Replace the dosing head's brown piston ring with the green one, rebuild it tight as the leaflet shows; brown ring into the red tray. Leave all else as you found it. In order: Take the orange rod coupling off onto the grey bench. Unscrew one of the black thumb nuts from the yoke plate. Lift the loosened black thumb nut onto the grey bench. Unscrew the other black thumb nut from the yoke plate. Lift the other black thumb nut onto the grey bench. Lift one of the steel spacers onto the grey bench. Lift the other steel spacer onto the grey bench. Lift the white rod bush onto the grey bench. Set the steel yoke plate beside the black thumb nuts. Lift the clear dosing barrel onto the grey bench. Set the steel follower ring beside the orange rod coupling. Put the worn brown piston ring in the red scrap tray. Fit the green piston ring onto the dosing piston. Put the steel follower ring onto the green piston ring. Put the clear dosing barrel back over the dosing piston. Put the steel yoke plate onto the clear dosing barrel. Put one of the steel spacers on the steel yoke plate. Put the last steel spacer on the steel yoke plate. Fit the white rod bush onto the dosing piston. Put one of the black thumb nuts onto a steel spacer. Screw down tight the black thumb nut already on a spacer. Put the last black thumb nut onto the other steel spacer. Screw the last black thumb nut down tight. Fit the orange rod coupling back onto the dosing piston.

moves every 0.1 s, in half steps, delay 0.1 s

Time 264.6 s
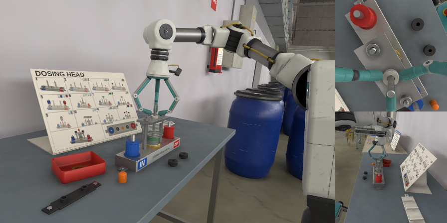C510 R495547442500600500503500400029t500479666i517510666m482511667e569468490

R541422493500428500500
R549456492500416500500t500499501
R542488492500424500500
R528506494502450499500
R515508494502474499500
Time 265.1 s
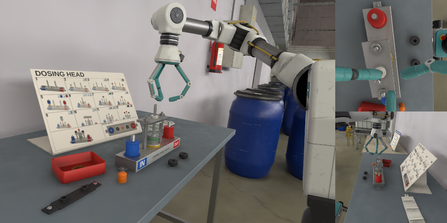C510 R502537442500600500545500411032t500478667i519511667m480511667e575466492

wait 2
R501498497
hold
R501498497500500500500t500496504i503502504m498502504
R501498497t500481518i515509518m485509518
Rt500455530i538522530m462522530
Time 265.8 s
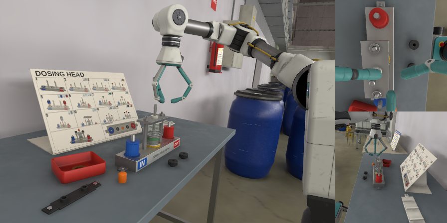C510 R503538441500600500552500414037t500475671i522512670m479512670e575467493

Rt500440525i547527526m453527526
Rt500452512i539523513m461523513
Ri526515502m474515502
Rt500491499
hold
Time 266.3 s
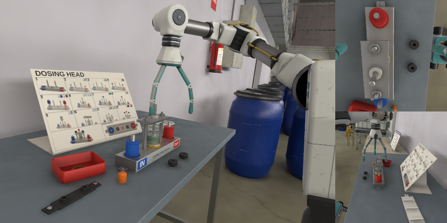C510 R503538441500600500552500414174t500406700i581547700m419547700e575467493

hold
R503494497t500506500i495497500m505497500
R507488497t500512500i490494500m510494500e506494499
R509484496t500512500m509494499e512492501
R511482495t500512500i491495499m509495499
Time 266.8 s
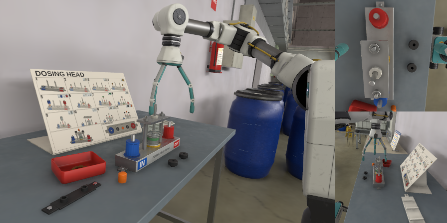C510 R504536441500600500552500414158t500415700i574543700m426543700e576466492

R511482495t500512500i491495499m510494500
R511484495t500512500i491495499m511494500
R517496495t500512500i490494500m511494500
R526508495t500512500i489494500m511494500
R533520494t500512500i489493500m511494500
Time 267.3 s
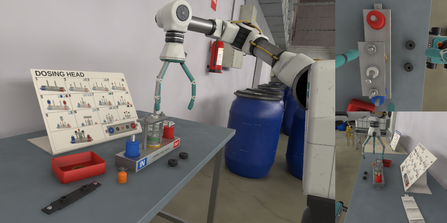C510 R506535441500600500552500414125t500433700i561535699m441534699e577465493

R537524495t500512500i489494500m511494500
R538526492t500512500i489494500m511494500
R538526492t500512500i489494500m511494500
R534530492t500512500i489494500m510494500
R530536493t500512500i490494500m510494500
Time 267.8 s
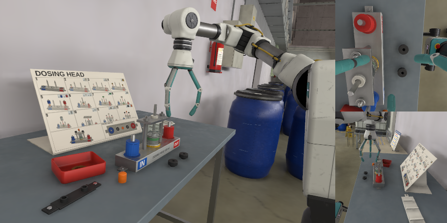C510 R514540440500600500552500414080t500455700i541524699m460524699e582467496

R528540494t500512500i490494500m510494500
R525544493t500512500i490494500m510494500
R525544493t500505500i490494500m510494500
R524544494t500505500i496498500m504497500e515518513
R522544495i496498500m503498500e514514511
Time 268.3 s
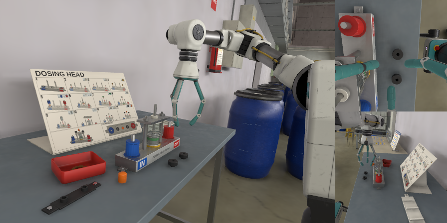C510 R519549439500600500552500414049t500469700i527516699m474515699e584471498

R517544495t500505499i496498499m503498499e507520510
R512542497t500508498i490494498m510495498e504520509
R509544496t500501500i499499500m501500500
R509544496t500497501i502501501m498501501
R509542496
